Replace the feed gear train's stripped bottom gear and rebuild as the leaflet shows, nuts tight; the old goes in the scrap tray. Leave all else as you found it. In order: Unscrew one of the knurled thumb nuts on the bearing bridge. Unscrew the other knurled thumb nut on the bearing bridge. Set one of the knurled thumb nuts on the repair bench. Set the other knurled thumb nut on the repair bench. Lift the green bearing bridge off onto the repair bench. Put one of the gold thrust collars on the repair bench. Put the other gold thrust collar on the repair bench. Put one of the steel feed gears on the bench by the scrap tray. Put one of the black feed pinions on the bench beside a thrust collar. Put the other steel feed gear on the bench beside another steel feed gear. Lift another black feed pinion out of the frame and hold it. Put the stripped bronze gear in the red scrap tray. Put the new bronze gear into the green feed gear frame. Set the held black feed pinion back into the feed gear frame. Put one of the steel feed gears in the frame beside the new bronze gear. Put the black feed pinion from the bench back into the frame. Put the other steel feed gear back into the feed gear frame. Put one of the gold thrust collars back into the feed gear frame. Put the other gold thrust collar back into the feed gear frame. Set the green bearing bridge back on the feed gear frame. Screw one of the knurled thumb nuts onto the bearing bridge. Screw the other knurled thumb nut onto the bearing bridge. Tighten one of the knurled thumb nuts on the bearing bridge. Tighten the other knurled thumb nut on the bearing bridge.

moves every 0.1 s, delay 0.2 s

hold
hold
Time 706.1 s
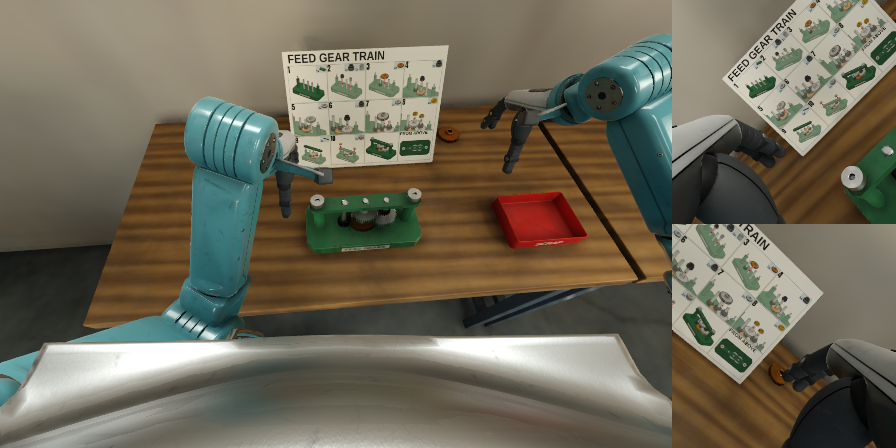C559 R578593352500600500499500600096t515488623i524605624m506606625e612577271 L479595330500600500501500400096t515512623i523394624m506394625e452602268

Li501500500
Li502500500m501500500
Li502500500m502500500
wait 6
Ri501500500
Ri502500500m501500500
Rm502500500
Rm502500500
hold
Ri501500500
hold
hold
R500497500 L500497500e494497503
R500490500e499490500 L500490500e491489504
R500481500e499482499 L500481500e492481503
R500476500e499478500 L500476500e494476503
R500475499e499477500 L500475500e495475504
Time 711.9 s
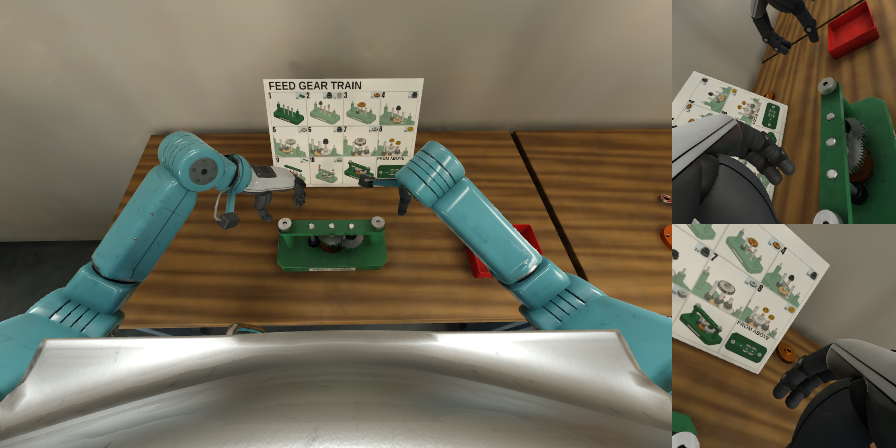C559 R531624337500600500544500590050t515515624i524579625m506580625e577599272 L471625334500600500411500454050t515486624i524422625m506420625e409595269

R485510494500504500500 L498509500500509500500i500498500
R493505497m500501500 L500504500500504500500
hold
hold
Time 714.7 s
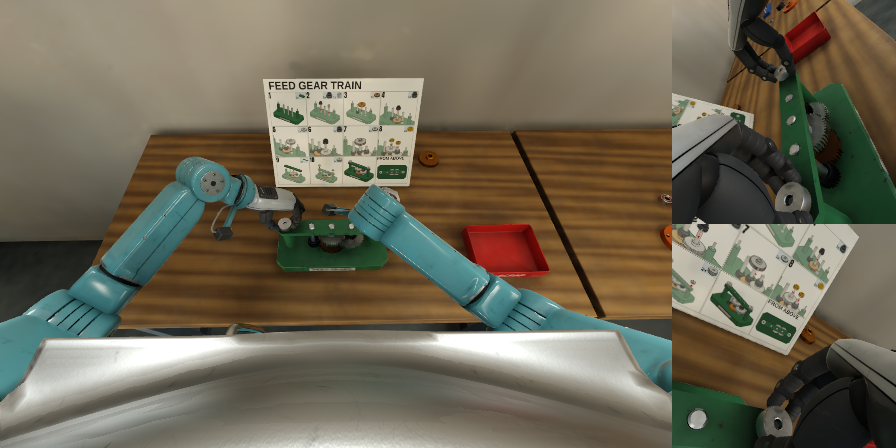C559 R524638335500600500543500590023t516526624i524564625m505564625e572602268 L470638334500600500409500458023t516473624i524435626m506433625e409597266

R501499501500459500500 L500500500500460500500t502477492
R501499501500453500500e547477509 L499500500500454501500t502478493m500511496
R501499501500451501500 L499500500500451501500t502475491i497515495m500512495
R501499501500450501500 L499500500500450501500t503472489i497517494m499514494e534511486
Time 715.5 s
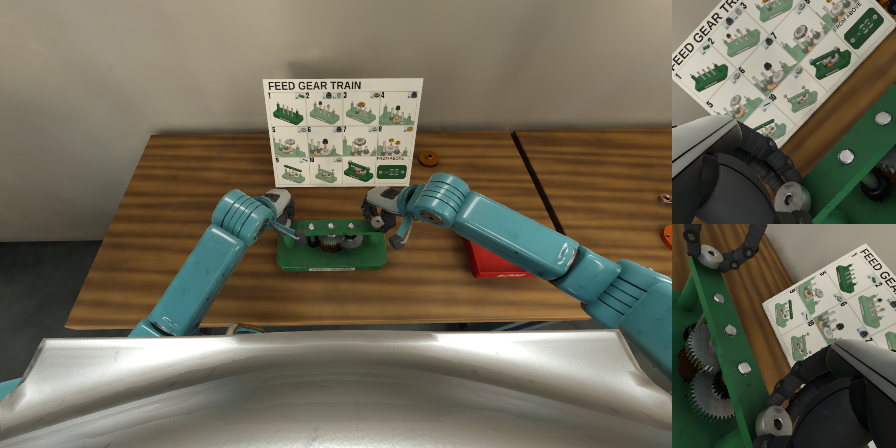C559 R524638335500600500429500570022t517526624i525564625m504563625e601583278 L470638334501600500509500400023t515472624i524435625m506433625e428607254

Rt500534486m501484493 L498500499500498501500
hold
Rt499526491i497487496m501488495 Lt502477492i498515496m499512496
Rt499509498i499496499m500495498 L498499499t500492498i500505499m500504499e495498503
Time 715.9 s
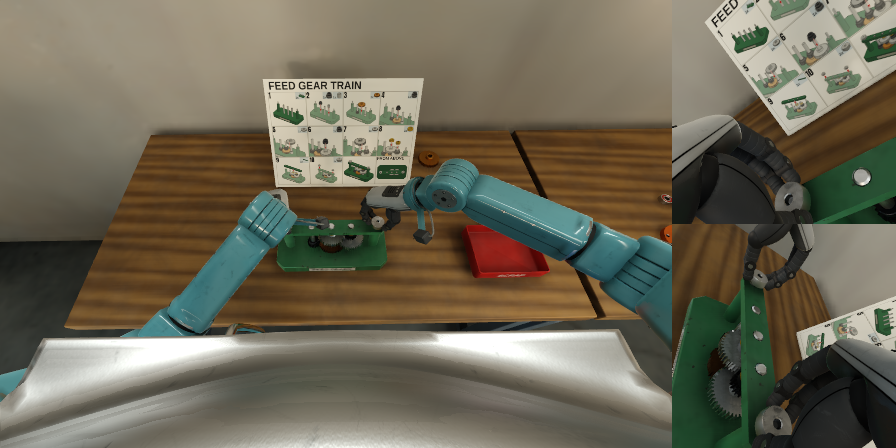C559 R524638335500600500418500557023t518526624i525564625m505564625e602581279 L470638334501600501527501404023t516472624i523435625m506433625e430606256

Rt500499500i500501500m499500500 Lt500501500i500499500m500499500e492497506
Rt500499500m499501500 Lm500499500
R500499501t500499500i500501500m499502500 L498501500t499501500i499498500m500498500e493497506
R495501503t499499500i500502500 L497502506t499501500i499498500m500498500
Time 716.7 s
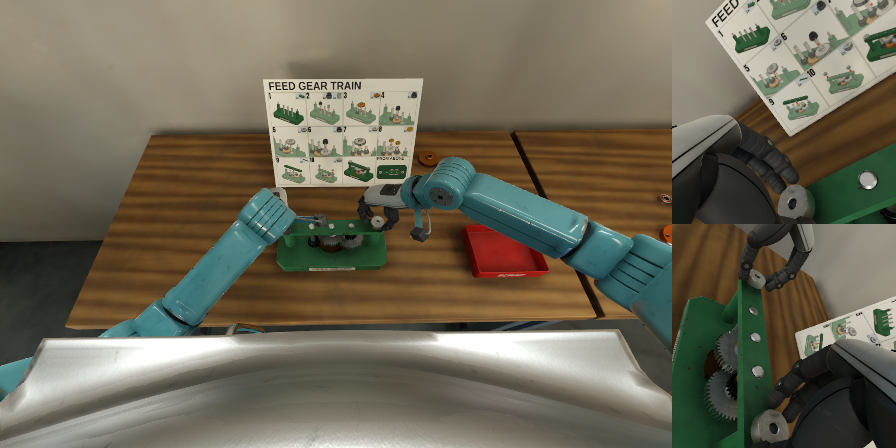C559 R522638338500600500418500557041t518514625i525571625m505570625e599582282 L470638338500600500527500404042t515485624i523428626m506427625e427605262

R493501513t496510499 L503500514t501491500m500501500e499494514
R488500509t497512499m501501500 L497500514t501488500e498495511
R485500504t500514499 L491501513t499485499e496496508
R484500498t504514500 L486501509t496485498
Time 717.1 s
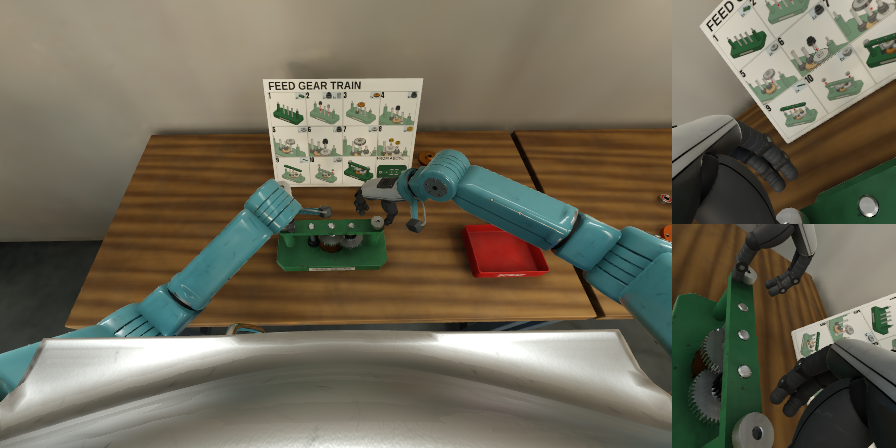C559 R521638342500600500418500557045t512513624i524573625m506573625e596582284 L471638342500600500527500404046t517489625i524427625m506428625e427603266

R485500493500500500500t507512500 L484501503t493487498
R489500488t508506500 L484501497t490492499
R493500484t510502501 L488501491t491499500
R500501485t509497501 L493502487t493504501
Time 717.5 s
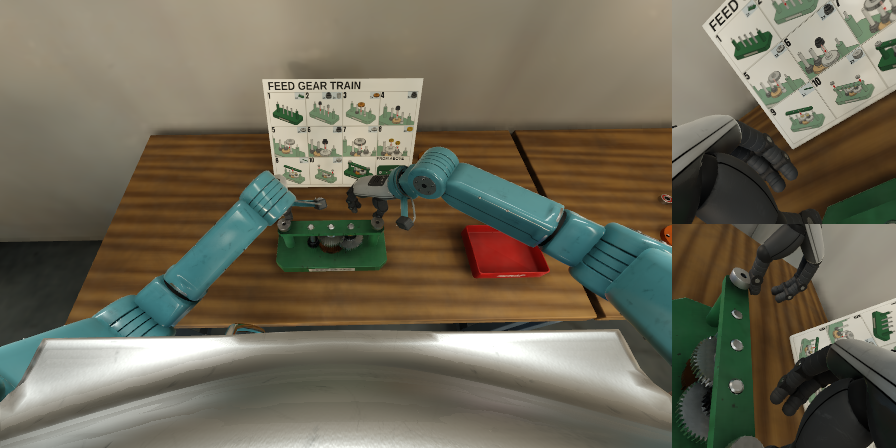C559 R517638341500600501417500556030t509527623i524573625m506573625e593583284 L467638344500600501528501404028t519470623i524427625m506428625e424602266

R507502487t506493502 L498501486t496507501
R511502491t503490502 L504501487t499510502
R514502495t500488502 L508501489t501511502
R515502501t496486502 L512501492t503511502
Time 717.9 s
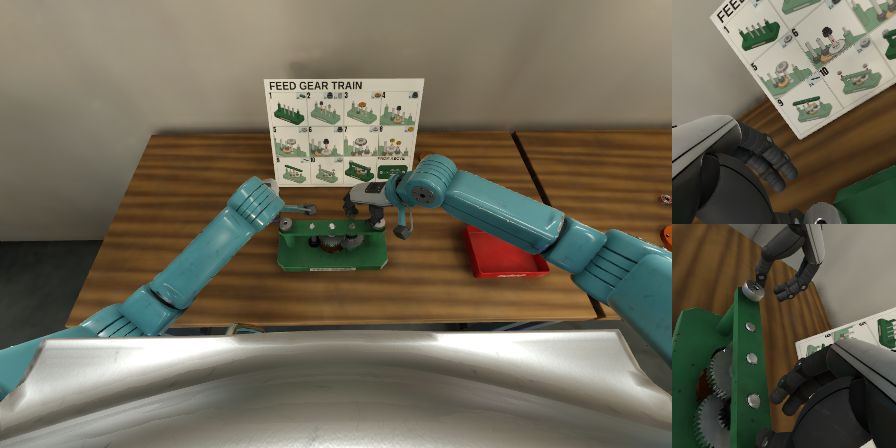C559 R517638336500600500418500557027t522531623i524573625m506573625e597584282 L465638340500600501527501404028t509471623i524427625m506428625e422603263

R515502506t493487501 L516501497t506510502
R513502511t491489501 L516500503t508507501
R509501515t490493500 L514500508t510503501
R501500516t489499500 L509500512t510498500
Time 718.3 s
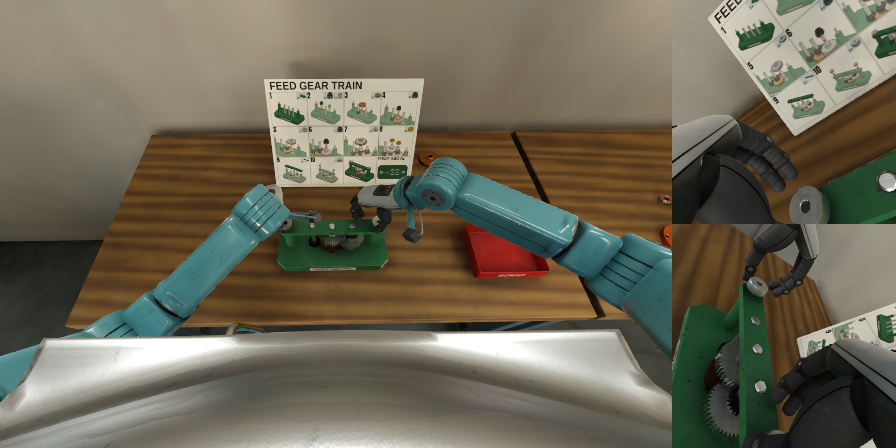C559 R521638336500600500418500557040t525518625i524573625m506573625e599582282 L469638338500600500527500404041t508484624i524427625m506428625e425604263

R494500513t490505499 L504500514t508493500
R489500509t492509499 L497499514t505490499
R487500505t496511499 L493499512t502488499
R486499499t501512499 L488500509t498487499
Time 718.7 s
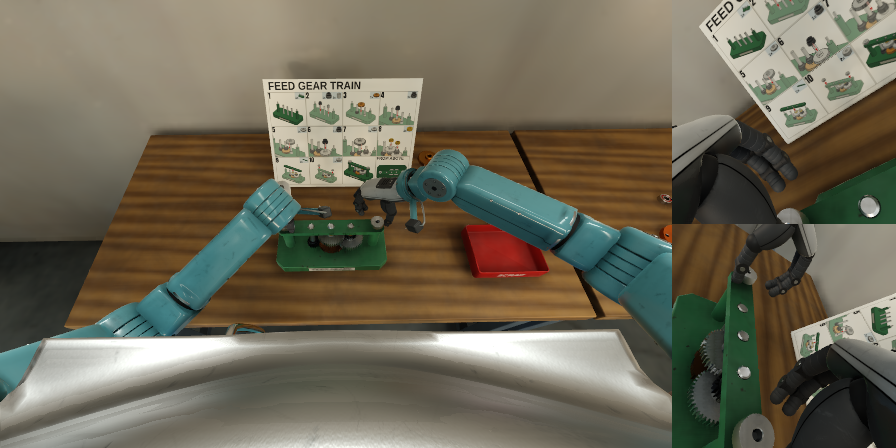C559 R521638341500600500418500557048t511510625i524573625m506573625e596582284 L471638342500600500527500404046t519489625i524427625m506428625e427603266

R486499494t506512499 L485500505t495488499
R488500489t509511500 L484500499t493490499
R493501485t511507500 L485501492t491496500
R498500482t514503501 L490501487t489502501
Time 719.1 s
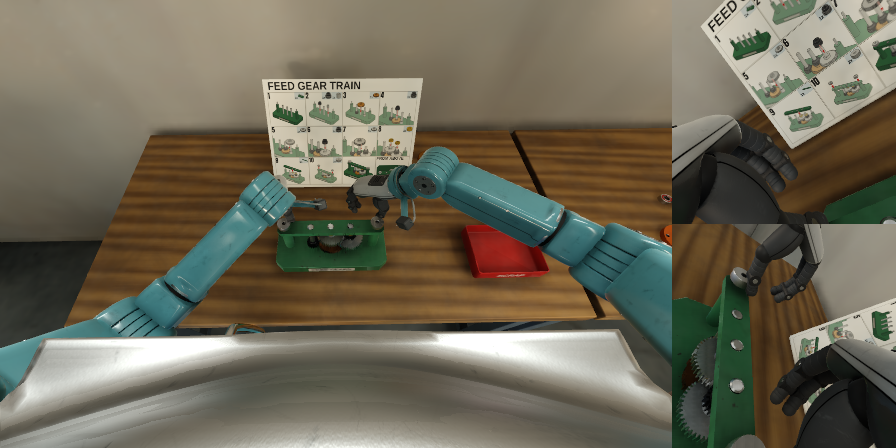C559 R517638341500600501418500557037t504521623i524573625m506573625e593583284 L468638344500600501528501404032t526475624i524427625m506428625e424602266

R504501483t514496502 L496502484t487507501
R511502489t510491503 L503503485t489512502e495501494
R515503495t505489503 L509503487t493515502
R515502501t500487502 L513501492t499516502
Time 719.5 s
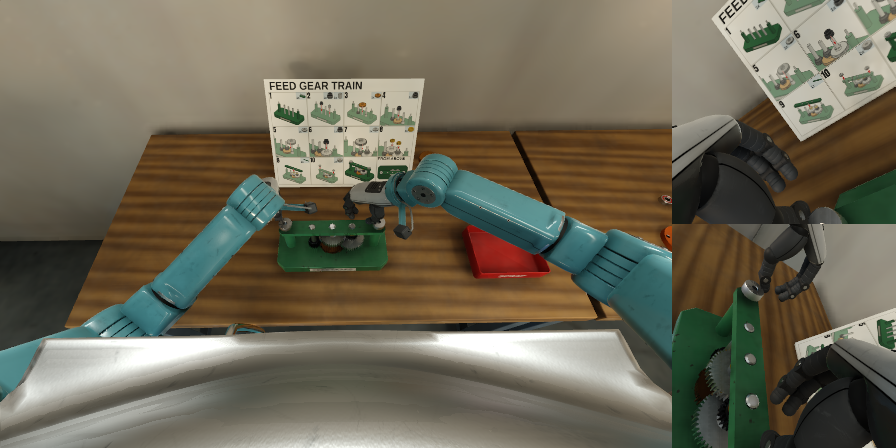C559 R517638336500600500417500556026t521531622i524573625m506573625e597584282 L465638340500600501528501404025t511468622i524427625m506428625e422603263

R515502506t496488502 L515501496t503514501
R511502510t494489501 L515500502t507510501
R507501513t493493501 L513500507t509504501
R501501515t491498500 L509500511t509499501
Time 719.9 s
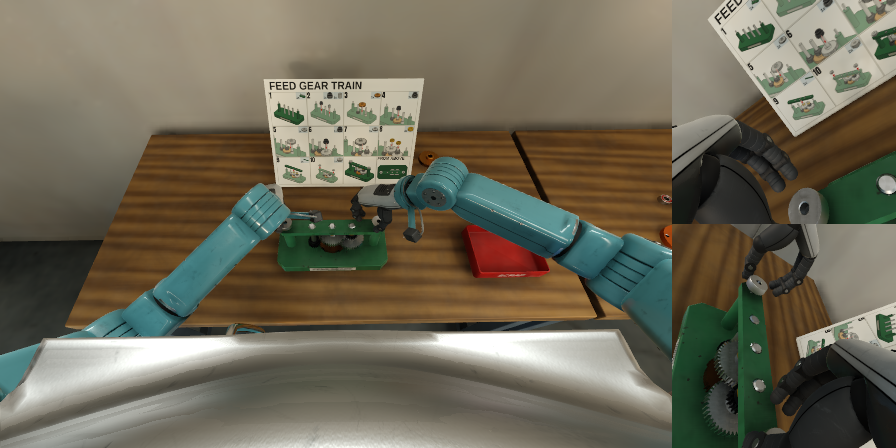C559 R521638337500600500418500557039t526519625i524573625m506573625e599582282 L469638338500600500527500404042t506484624i524427625m506428625e425603263

R495500513t490503500 L504500514t507494501
R490500509t489509499 L497500514t505491500
R486500505t493514499 L492500512t503488500
R485500500t498516499 L487500509t500486499
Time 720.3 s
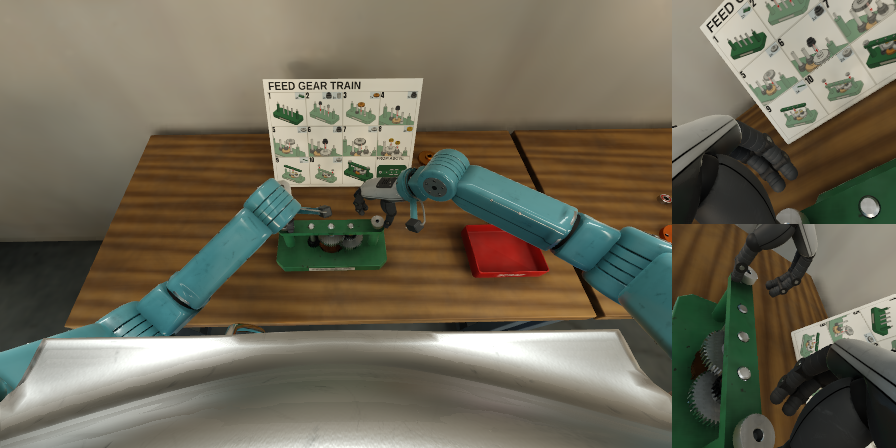C559 R521638342501600500418500557050t513507625i524573625m506573625e596582284 L471638342500600500527500404048t518491625i524427625m506428625e427603266

R485500495t504517499 L484500505t496485499
R487500489t509515499 L483501499t493486499
R492500485t510510499 L484501492
R498500483t513503500 L489502487t489499500
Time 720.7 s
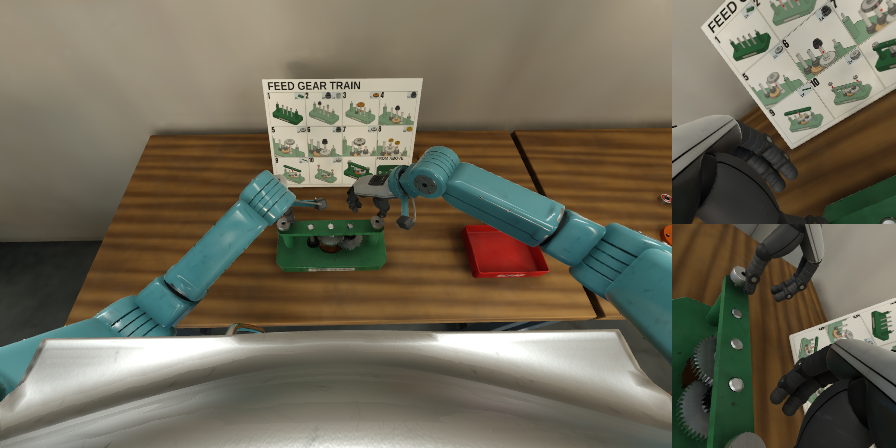C559 R516638341500600501417500556033t505525623i524573625m506573625e593583284 L467637344501600501528501404031t525474624i524427625m506428625e424602266

R505501485t511497502 L496502484t487505500
R511502490t507492502 L503503485t489511501
R514503495t503489503 L508502487t493515502
R515503500t499486503 L512502491t498516502
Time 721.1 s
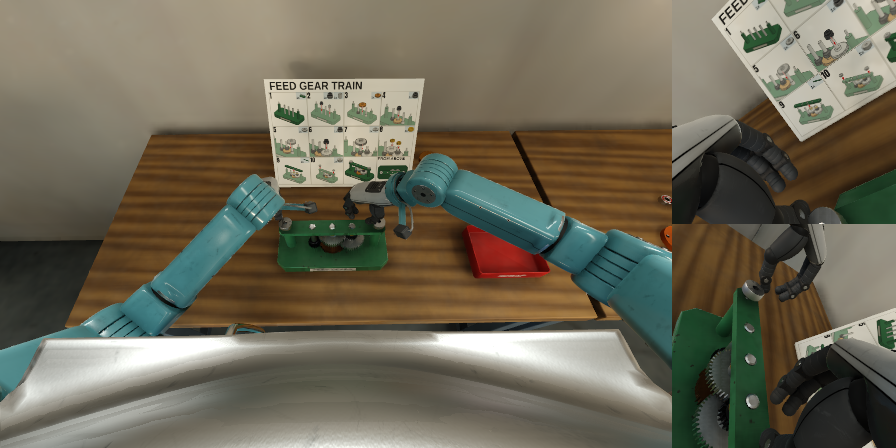C559 R517637336500600501417499557024t520534622i524573625m506573625e597584282 L465637340500600501528501404023t511466622i524427625m506428625e422603263

R516503505t495484503 L515501496t502515502
R513502510t492484502 L516501502t506511502
R510502515t491487501 L514500507t510506502
R504502517t486493500 L510500511t511501501
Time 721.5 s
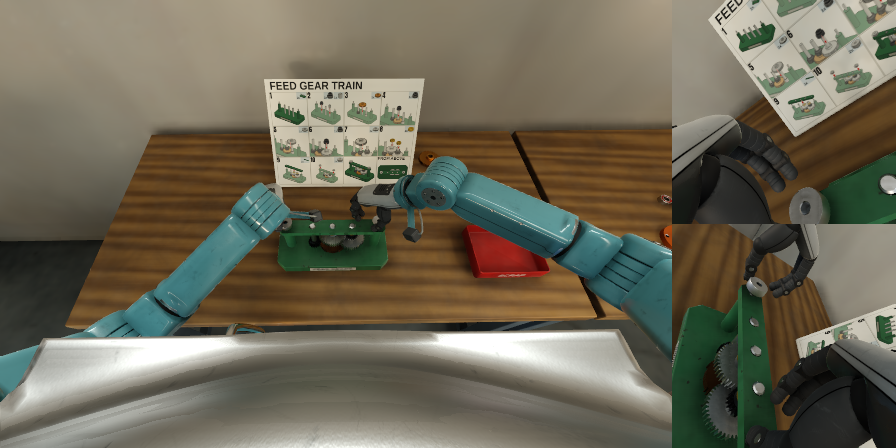C559 R521637336500600500418500557034t527523624i524573625m506573625e599582282 L469638338500600500527500404040t505483623i524427625m506428625e425604263

R496501515t488501500 L504501514t511496501
R490500510t489507500 L497500514t508491500
R487500504t493511500 L492500512t504488500
R486500499t498514499 L488500508t500486499
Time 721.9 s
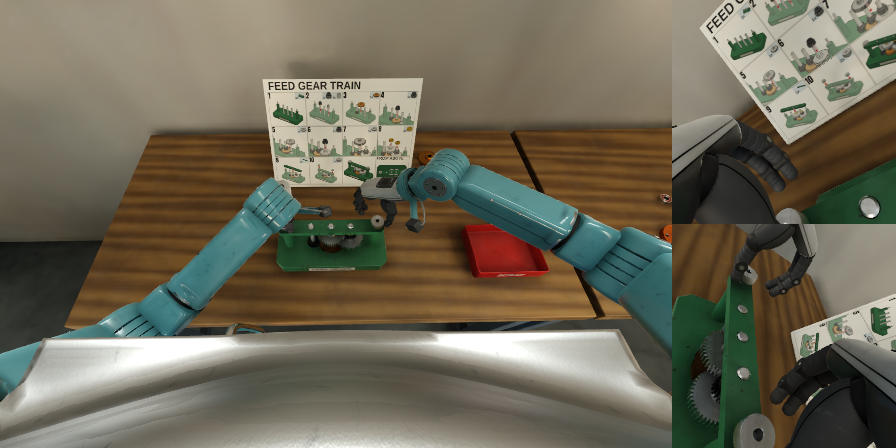C559 R521638342500600500418500557051t514507625i524573625m506573625e596582284 L471638342500600500527500404049t517491625i524427625m506428625e427603266

R486500495t503515499 L485500505t496486499
R488500490t508515500 L484500499t494489499
R491500485t512512500e502501497 L484500494t492491499
R496500482t514507501 L487501488t489497500
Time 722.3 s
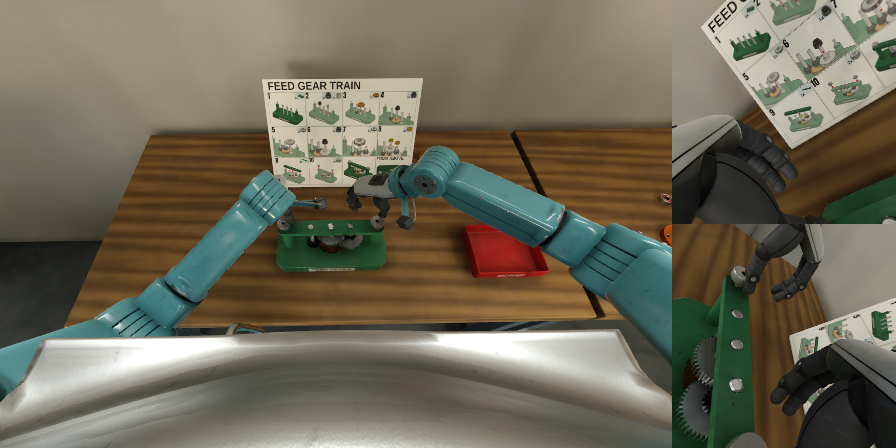C559 R517638342500600501418500557040t502518623i524573625m506573625e593583284 L468637344501600501527500404037t528480624i524427625m506428625e425602266

R502501482t515499501 L494502484t487503500
R510503487t513493502 L502503484t487509501
R515503494t509488502 L509503486t490513502
R516503500t504485503 L513502490t496516502
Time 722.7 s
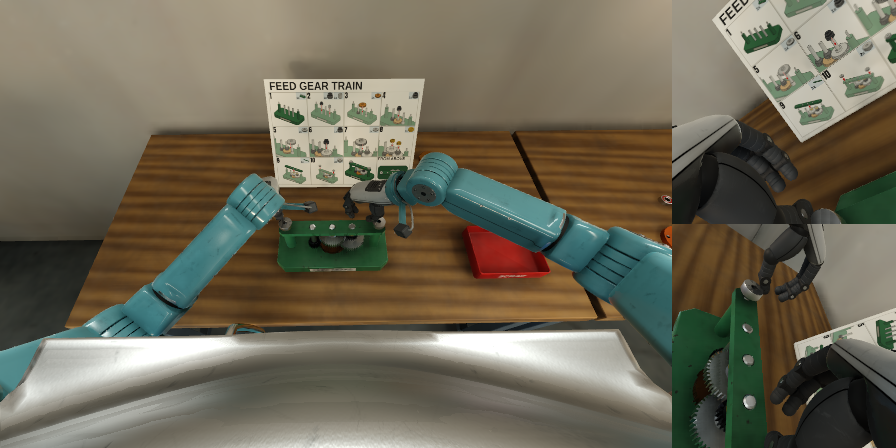C559 R517637336500600501417500556023t516535622i524573625m506573625e597583282 L465637341500600501528501404022t515465622i524427625m506428625e423603263

R516503504t498484503 L515501494t501515502
R517502501t495484503 L513500492t506512502
R517500498t494487502 L510499490t509507502
R510499497t492493501 L504499492t508501501
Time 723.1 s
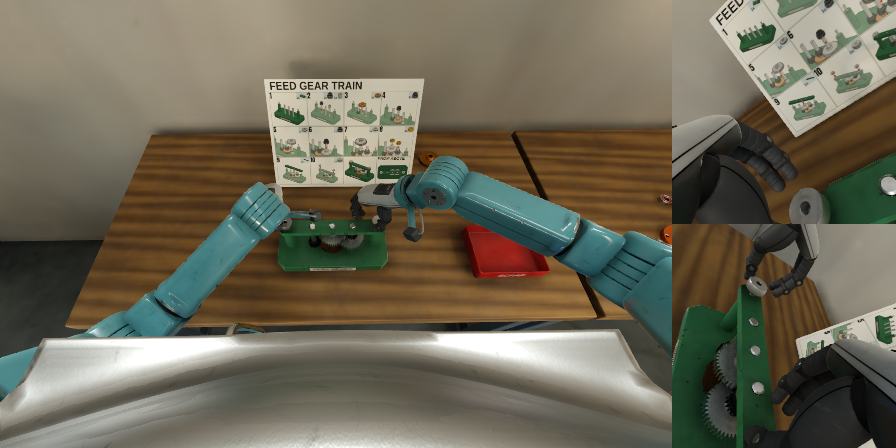C559 R522637336500600500418500557038t526520625i524573625m506573625e600582281 L469637337500600501527500404040t507483624i524427625m506428625e425604261

Rt493503499 L500500496t505496500
Rt494506499 Lt502494500
Rt497506499
R500501501 L500500502
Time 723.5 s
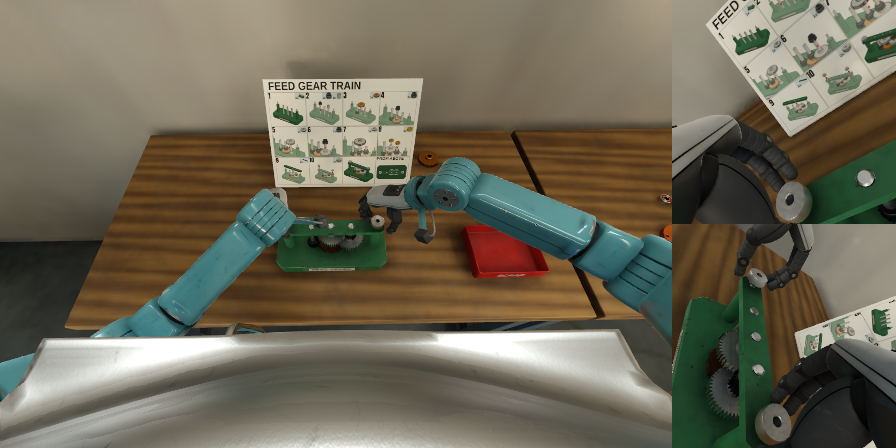C559 R525637335500600500418500557042t517516625i524573625m506573625e602581280 L470637334500600500527500404040t515483625i524427625m506428625e425605260

R495501503 L498501506t500499500
R490501506 L497501511
R493500510 L501501511
R498500513t500504500 L506500511
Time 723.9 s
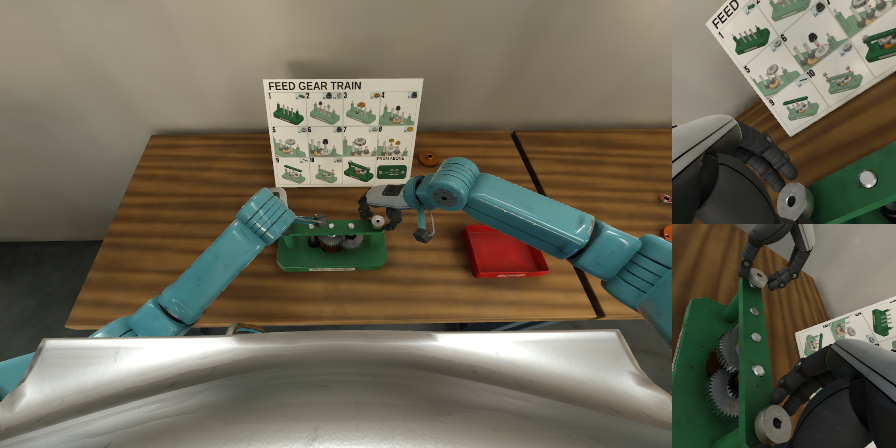C559 R523637336500600500418500557039t515519624i524573625m506573625e600581281 L469637336500600500527500404038t515481625i524427625m506428625e425604261

R497500514t499508499 L506500513t502493499
R494500514t498511499 L502500515t503490499
R488500509t501512499 L496500515t502488498
R485500503t504511499 L490500513t500486498
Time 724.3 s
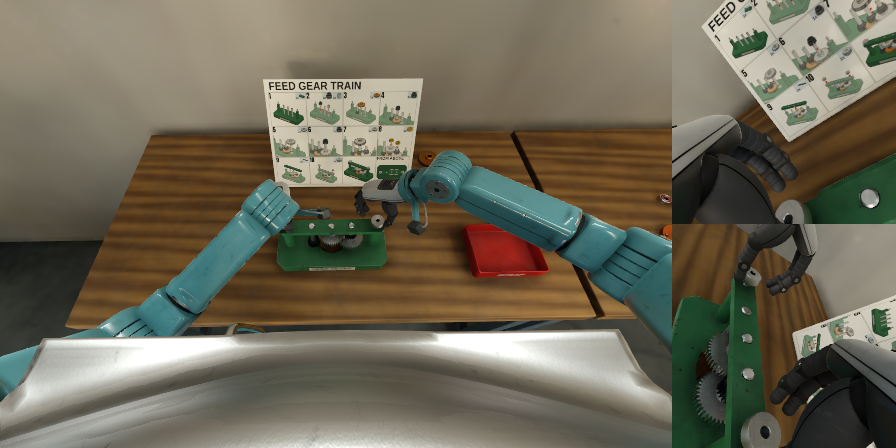C559 R522637341501600500418500557044t513514625i524573625m506573625e597581284 L471637340500600500527500404045t515488625i524427625m506428625e428604265

R485500497t506508500 L486500508t496485498
R486501492t508505500 L484501502t493490499
R491501487t508500501 L485501496t492497500
R497501485t506496501 L489501491t494503501
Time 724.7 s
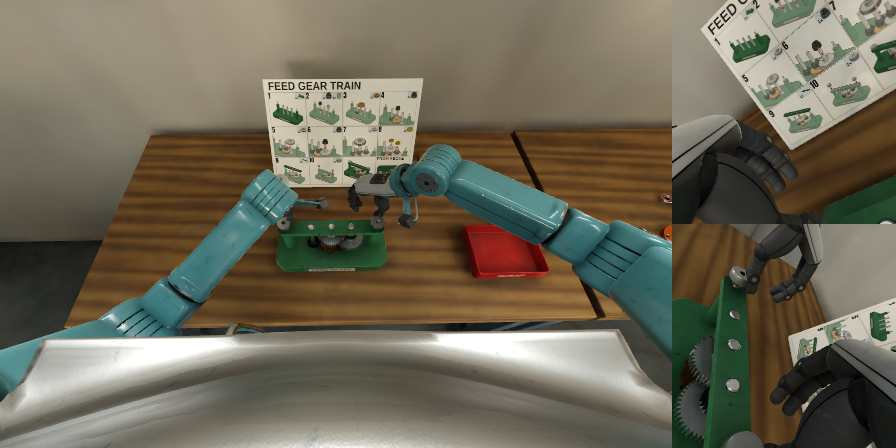C559 R516637341500600500417500556029t513529623i524573625m506573625e594582285 L468637344500600500527500404027t518470622i524427625m506428625e426603266

R503501487t503494501 L495501489t496506501
R507501490t501492501 L499501488t498508501
R511501493t498492501 L503501488t501510502
R513501497t496492501 L508501489t503510502
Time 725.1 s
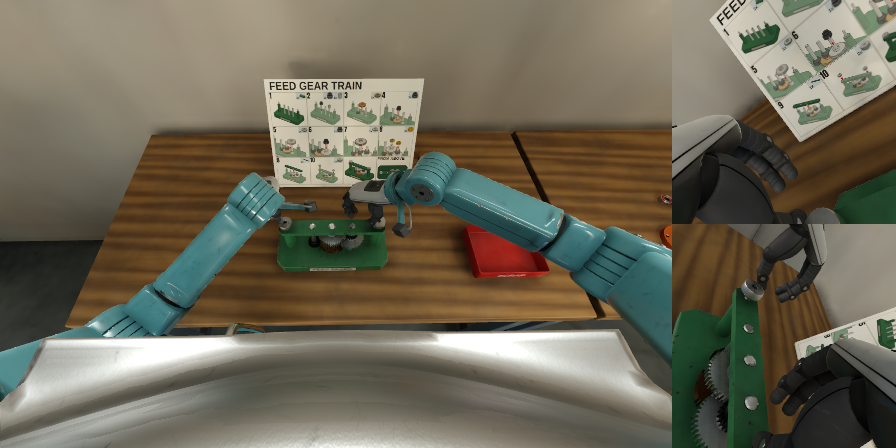C559 R516637336500600500418500557031t521527624i524573625m506573625e596583283 L464637341500600500527500404028t510471623i524427625m506428625e423603263

R514501502t494493501 L512500493t505508502
R513500506t494496500 L513500497t506506501
R513499504t493499500 L511499495t507502500
R512499499t494502499 L507499491t506498500
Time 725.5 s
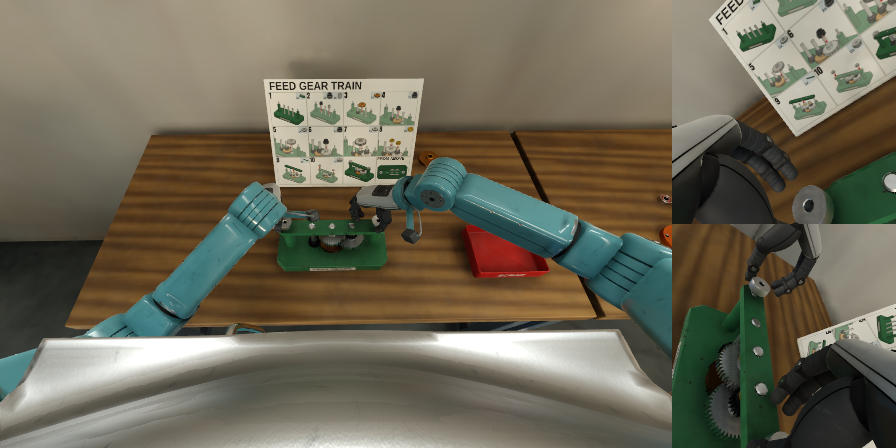C559 R521637336500600500418500557042t519516625i524573625m506573625e599582281 L468637337500600500527500404041t511484625i524427625m506428625e425604261

R507499496t497503499 L503499492t503497500
R503499497t500503500 Lt500496500
Rt502502500
Rt502502500 Lt498498499
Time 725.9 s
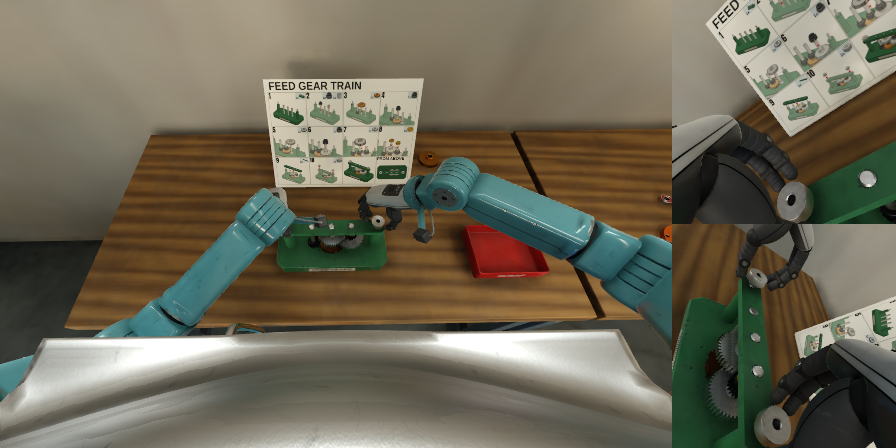C559 R524637335500600500418500557039t513519624i524573625m506573625e602581280 L470637335500600500527500404039t517481625i524427625m506428625e426605260

Rt501503500i500497500m500497500 Lt499497499i500501500m500502500
Rt500505500i500495500m500495500 Lt499495500i500504500m500505500
R500499500m500495500 L500499500t500496500
Rt500504500i500495500m500495500 Lt500497500i500504500m500505500
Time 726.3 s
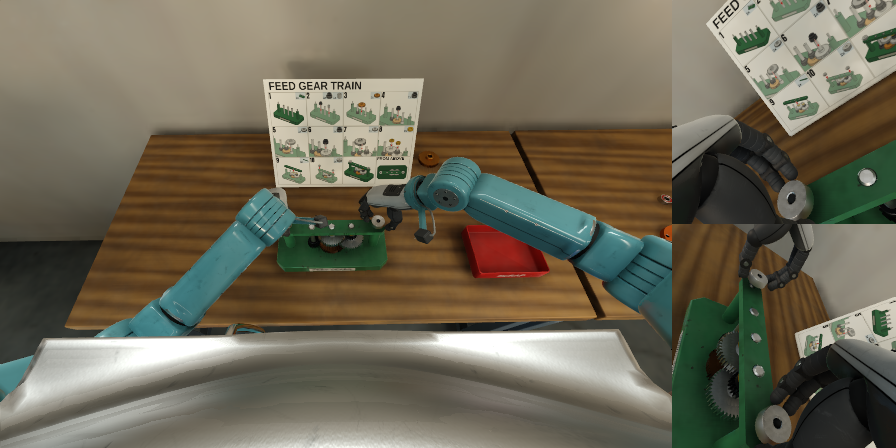C559 R525637335500600500418500557035t515521624i524571625m506571625e602581279 L470637334500600500527500404035t515478624i524428625m506429625e426605259

R500501500t500504500i500495500m500495500 L500500500t500496500i500504500m500505500
R500501500t500499500i500495500m500499500 L500501500t500501500m500505500
Rt500504499i499499499m500498499 Lt499500500i500499500m500501500
Rt501510498i499497499m500496498 Lt500494499i499501500m500502499
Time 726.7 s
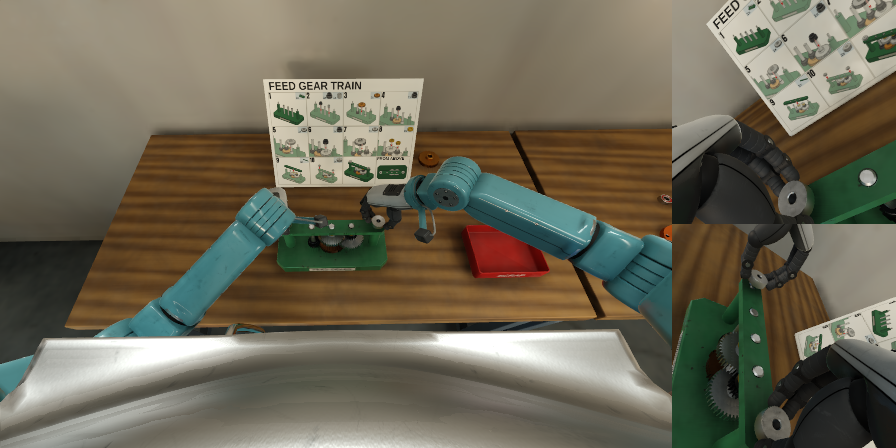C559 R524637335500600500418500557027t515525625i524566626m506567626e602581279 L470637334500600500527500404027t515475624i524432625m506434626e426605259

Rt502516496i499495498m500493497 Lt501487497i499504499m500504498
Rt502516496i499493498m500493497 Lt501486497i499505499m500505498
R500500500500498500500t501516496i499492498m500492497 L500500500500498500500t501490498i500504499
R500500500500486500500t501515496 L500500500500488500500t501490498i499505499m500506498
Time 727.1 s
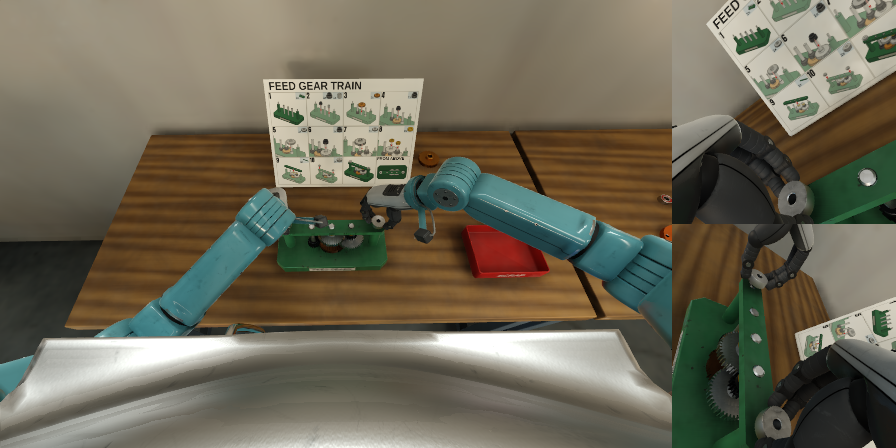C559 R524637335500600500418500557025t515526624i524566625m507566625e602581279 L470637334500600500527500404025t515474624i524433625m506434625e426605259

R500500500500474500500 L501500500500477500500t501489498e524503504
R500500500500468500500 L501500500500471500500
R500498500500469501500 L500499501500472500500t501487497i499506499m499507498
R500493500500480501500 L500494500500482500500t501486496i499507498
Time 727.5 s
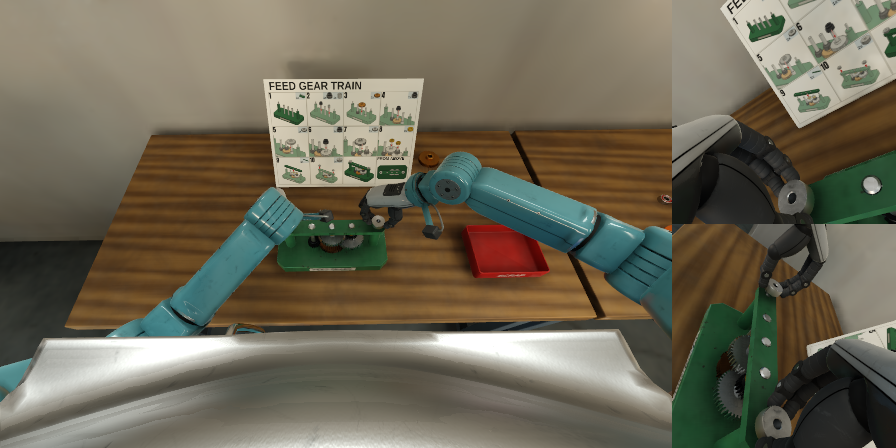C559 R525637335500600500406500534025t515526624i524566625m507566625e601577284 L470637334500600500548500412025t515474624i523433625m507435625e434606260

R500487500500493500500 L500488499t501485496m500508497
R502483498500503500500 L497483496500502500500
R505484495500509500500 L492484492500506500500
R511491490500517499500 L485490484500510500500
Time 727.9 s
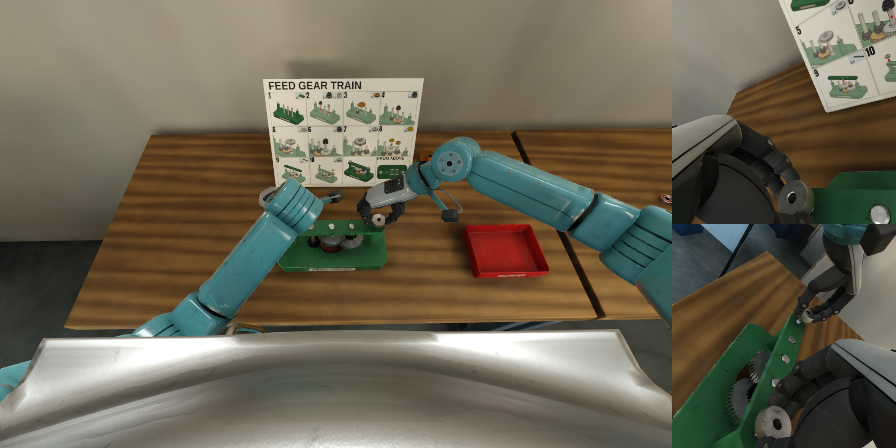C559 R525633335500600500401500512025t515526624i524566625m507566625e601575286 L470633334500600500565500424024t515474624i523433625m506435625e439605261

R516498484500525499500 L478497475500515500500
R521501477500534500500 L470501467500520500500e446499467
R524501473500541500500 L467504462500523500500e437491461
R526501471500545500500 L470512464500522501500
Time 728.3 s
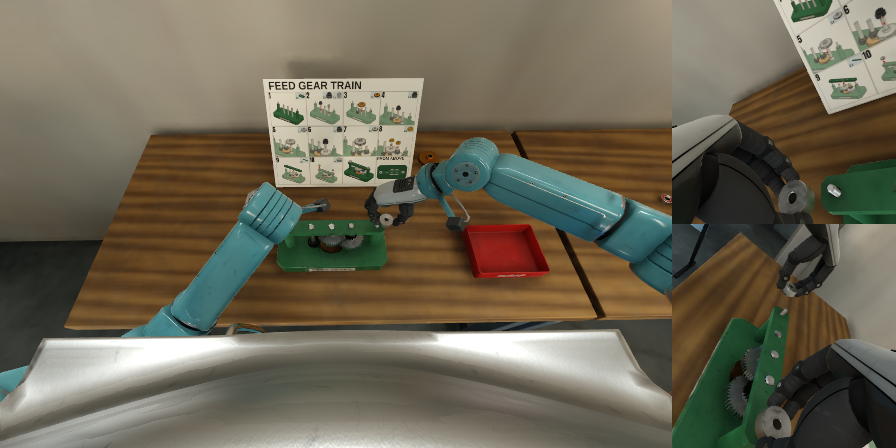C559 R530630329501600500408501540025t515526624i524566625m507566625e611574277 L462630326501600500550500414024t515474624i523433625m507435625e423606252

R527502472500547500500 L477523470500519500500
R525509475500544500500 L487538478499514500500
R519519479501538500500 L494549484499510500500
R512536483500530500500 L498555488500508500500
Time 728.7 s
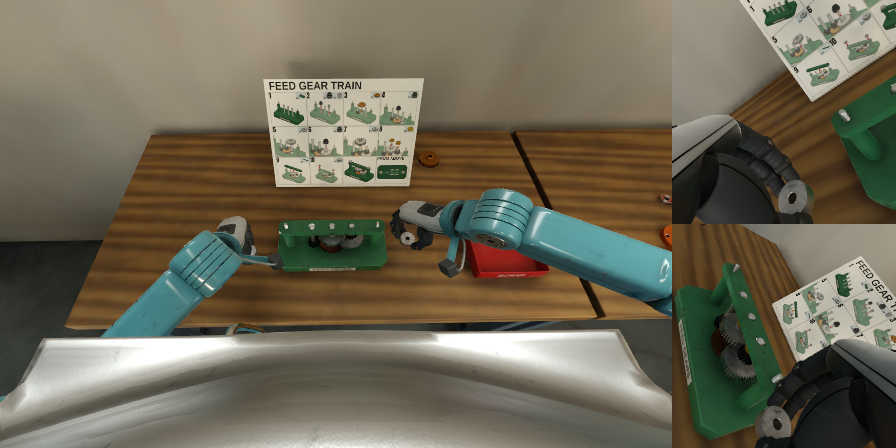C559 R542632316500600500458500591025t515526624i524566625m507566625e617578260 L450640311500600500520500402024t515474624i523433625m507435625e402600236

R506551486500525499500 L499553490500507500500
R502557488500521499500 L500543493500504500500e502500496
R500555490500517499500 L500532497500502500500
R500547493500511499500 L500521499
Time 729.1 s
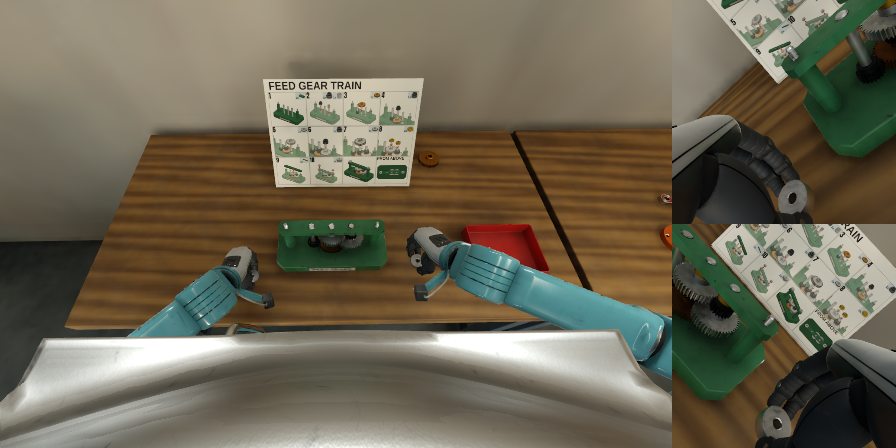C559 R545650310500600500496500600025t515526624i524566625m507566625e609590248 L450661307500600500511500401024t515474624i523433625m507435625e401599231

R500536496500507500500 L500513500
R500524498500503500500e491507499 L501506500
R500515499
R500507500
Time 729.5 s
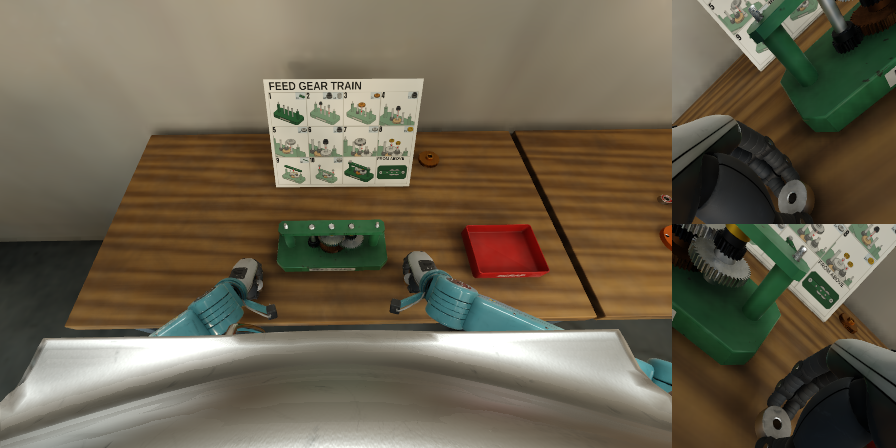C559 R545665308500600500508500600025t515526624i524566625m507566625e602596244 L450668307500600500510500400024t515474624i523433625m507435625e403600231

hold
R500501500
hold
Rt502512497i499495498m499494498 Lt501489497i500505499m499505498
Rt501504499i500498499m500498499 Lt500496499i500502499m500502499
R500500500t500499500i500501500m500501500 Lt500501500i500499500m500499500
R500501500t500499500i500501500 Lt500501500i500499500
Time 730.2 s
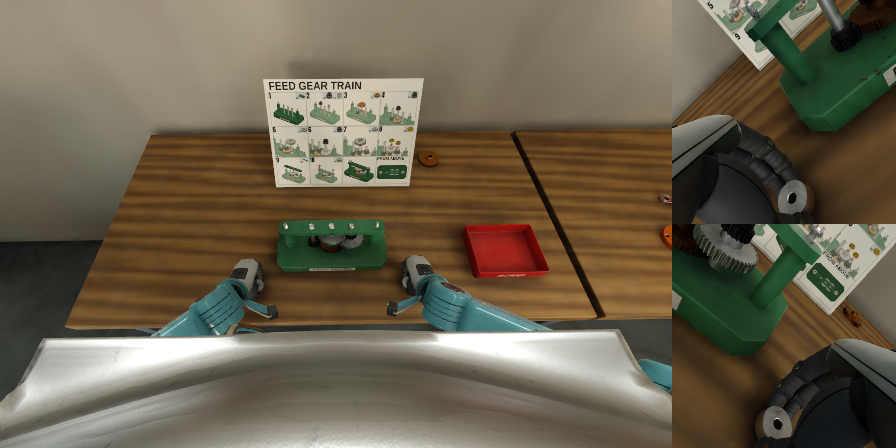C559 R545668308500600500507500600026t515525624i524566625m507566625e602596245 L450668307500600500510500400026t515475624i524433625m506435625e403600231

R500500500t500498500i500502500m500502500 Lt500502500i500498500m500498500
R500496500t500498500i500503500m500503500 L500496500t500502500i500497500m500498500
R500489500t500495500i500507500m500507500 L500489500t500505500i500494500m500492500
R500479500t500490500i500512500m500511500 L499478500t500510500i500489500m500487500
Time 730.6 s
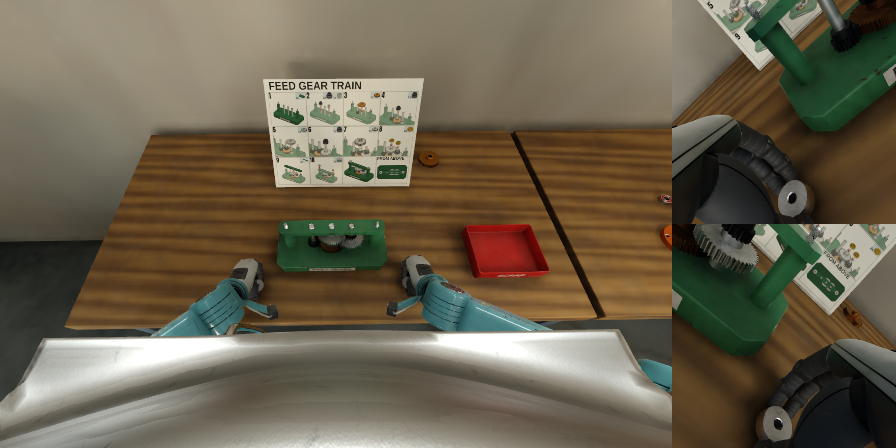C559 R545667308500600500507500600031t515523624i524569625m507569625e602596245 L450667307500600500510500400031t515477624i524430625m506432625e403600231

R500468501m500510500 L500468502500501500500
R500456505500498500500 L500457506500503500500
R499448509500496500500e514487516 L500449510500504500500e485492515
R496446513500495500500t501499500 L502446514500504500500e488493522
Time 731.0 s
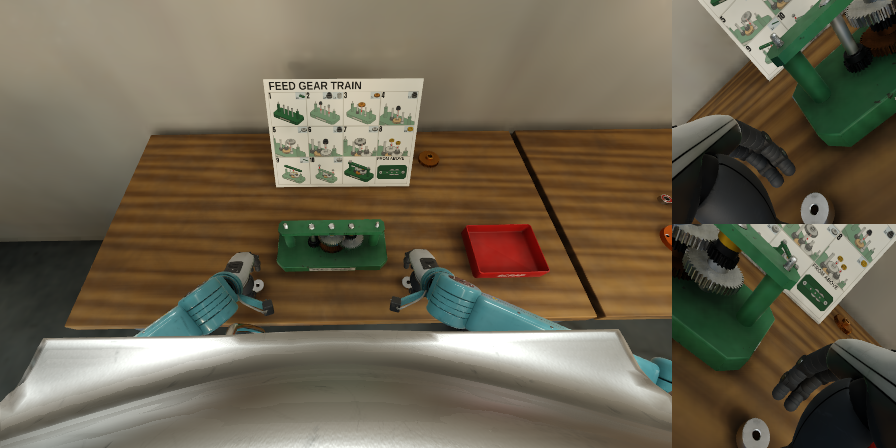C559 R545654309500600500506500600051t514514624i524579625m507580625e606593246 L450654308500600500508500400050t515486624i524420625m506420625e399597232

R492450517499495500500 L507449518500504500500
R483462525499496500500 L517461525500504500500
R472475532 L527475533
R464488537500499500500 L534488539
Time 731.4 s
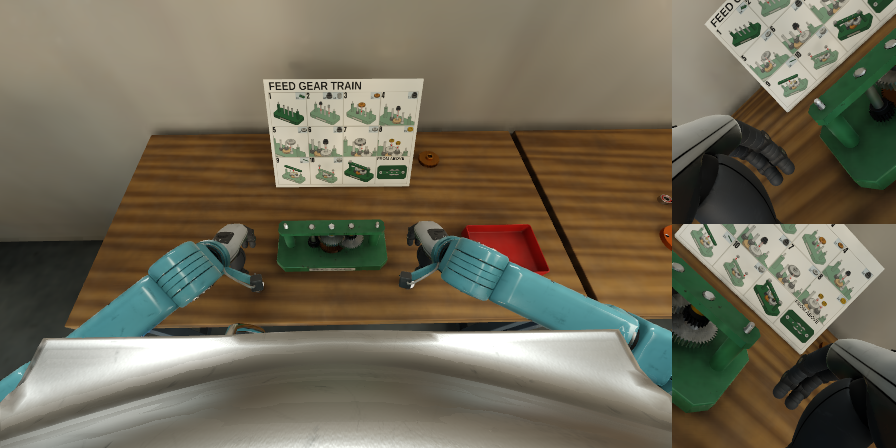C559 R542634316500600500500500600052t515513624i524580625m507580625e606590256 L453634315500600501502501400052t515487624i524420625m506420625e398597243

R462497538 L536497540
R468506532 L531507533
R476514523 L523514524
R486520513 L513520513
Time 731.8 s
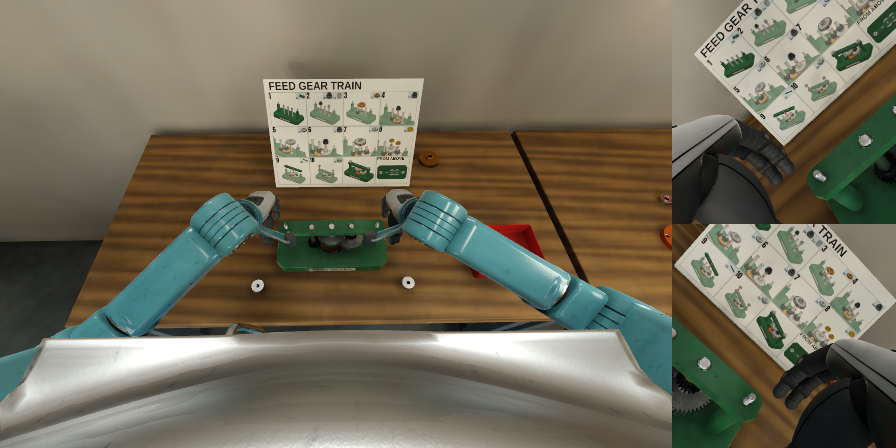C559 R527632331500600500499500600052t515513624i524580625m507580625e590596269 L467632331500600500502500400052t515487624i524420625m506420625e414602259

R494522505 L505522505
R499519501e500502498 L501519501
R501514499 L500515500
R501508500 L500509499
